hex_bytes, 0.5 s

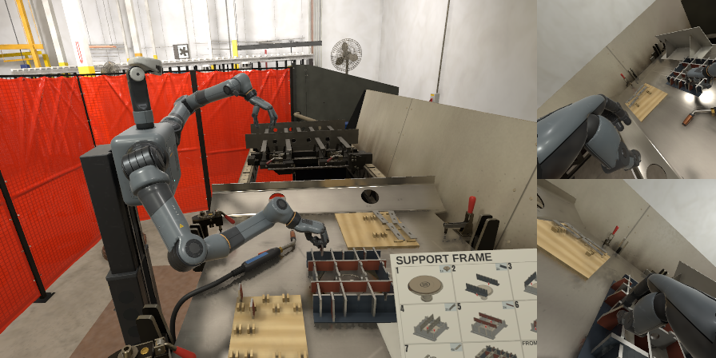R 158 616 959, 26 96 -2, 96 -26 -12, 0, tips 23 44 121, 25 62 126, 6 44 74, -13 40 66. L -31 229 1383, 0 100 -1, -97 0 23, 45, tips 17 -16 123, 26 -78 125, 6 -77 125, -15 -78 121. Base. Camera 714, -2 34 94, 100 5 0

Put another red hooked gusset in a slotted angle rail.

7CE7D58857F280E823FFF800800800800800800800800800800800800800800800800800800885800800800800800800800800800800800800800800800
